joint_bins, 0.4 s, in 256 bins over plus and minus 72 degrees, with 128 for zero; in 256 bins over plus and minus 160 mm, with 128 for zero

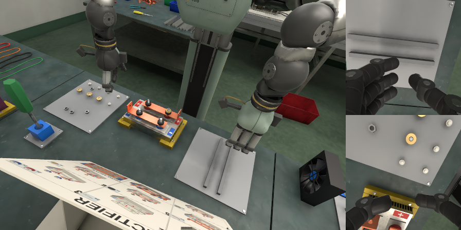R joints 111 34 -120 107 -67 11 -44, 511 -179 106, 0 1 -100, -90 -43 0, 27, tips 0 -23 129, 23 103 129, 0 22 131, -23 99 132. L joints 111 47 -118 104 -74 11 147, 525 281 119, 0 -1 -100, -100 -5 0, 13, tips 0 16 145, 23 -15 146, 0 -15 147, -23 -15 147. Torso joints 726. Base. Camera 903 200 517, -66 -23 -72, -44 89 12

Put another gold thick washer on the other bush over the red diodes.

119 138 121 121 135 119 112 55 128 128 128 128 128 128 128 128 128 128 128 128 128 128 128 128 128 128 128 29 128 128 128 128 128 128 128 128 128 128 128 128 128 128 128 128
